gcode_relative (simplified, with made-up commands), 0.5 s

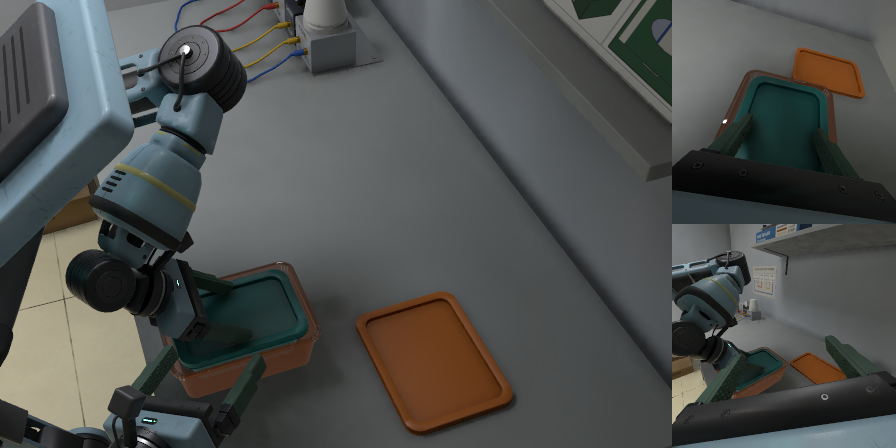R 425 -139 1065, 40 91 -7, 87 -36 32, 110. L 419 80 891, 73 27 -63, 34 -94 0, 85. Camera 558 -712 1842, 1 71 -70, 100 -1 0

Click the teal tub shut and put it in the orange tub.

T2 G91 G1 X0.4 Y-0.6 Z-7.2 A0.0 B0.0 C0.0 S91.0
